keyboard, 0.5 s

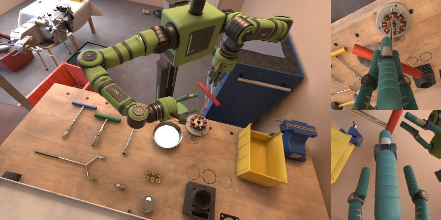R 143 494 372, 87 18 46, -31 -51 80, 61. L 249 480 473, 0 100 0, 99 0 -17, 14. Camera 760, 7 83 55, 100 -8 0

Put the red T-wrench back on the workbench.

L> d26 r4 w8 z9
